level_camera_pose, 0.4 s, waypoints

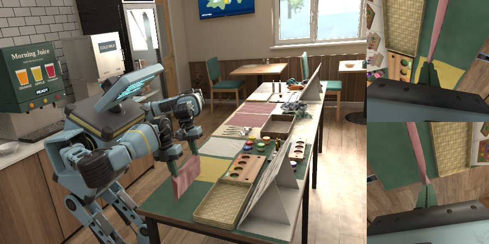R -105 586 1045, 17 98 -9, 88 -19 -44, 2. L -13 585 1226, 17 98 -8, -87 19 46, 2. Base. Camera 769, -4 33 94, 99 12 0
R474646511517598491588481456002 L497646556517598492413519546002 B500500500

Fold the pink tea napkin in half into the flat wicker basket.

R488645505524596487586472457000 L510645550523597488414526545000
